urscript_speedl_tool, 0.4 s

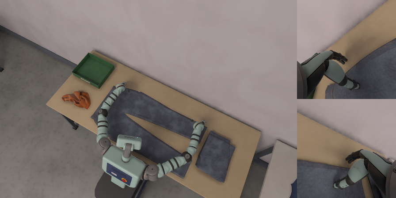R 530 1916 673, -9 99 15, 86 0 51, 69, tips 13 -2 104, 18 80 105, 4 80 105. L -216 1916 1063, 0 100 0, -7 0 -100, 69, tips 13 1 105, 18 -80 105, 4 -81 105. Base. Camera 2741, 2 90 44, 100 -2 0

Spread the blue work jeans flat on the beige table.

speedl(in_tool([0.000, 0.000, 0.010, 0.00, 0.00, 0.00]), a=5) # right
rq_move(34) # right
set_thumb([0.000, 0.000, 0.000]) # right
set_index([0.000, 0.000, 0.000]) # right
set_middle([0.000, 0.000, 0.000]) # right
speedl(in_tool([0.000, 0.000, 0.008, 0.00, 0.00, 0.00]), a=5) # left
rq_move(36) # left
set_thumb([0.000, 0.000, 0.000]) # left
set_index([0.000, 0.000, 0.000]) # left
set_middle([0.000, 0.000, 0.000]) # left
set_base([0.000, 0.000, 0.000])
